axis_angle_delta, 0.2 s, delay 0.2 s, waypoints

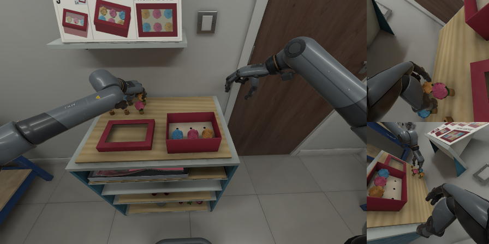R 620 -244 201, 9 15 -99, 53 83 17, 66, tips 17 5 123, 27 88 125, 6 88 125, -13 40 66. L 706 209 115, 39 22 -90, -70 71 -13, 29, tips 17 -15 124, 26 -77 125, 6 -44 75, -13 -40 66. Base. Head -2 45. Camera 131 -2 522, 71 -2 -71, -3 -100 0

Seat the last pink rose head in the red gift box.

right position: 0.1 0.0 0.0; rotation: 0.14 -0.76 -0.63 0.1; gripper: 6.5; thumb: 0.0 0.0 0.0; index: 0.0 0.0 0.0; middle: 0.0 0.0 0.0; ring: 0.0 0.0 -0.1
left position: 1.0 -0.2 -1.8; gripper: 3.5; thumb: -0.1 0.4 0.0; index: 0.0 -0.4 0.0; middle: 0.0 0.0 -0.1; ring: 0.0 0.0 -0.1
base: 0.0 0.0 0.1
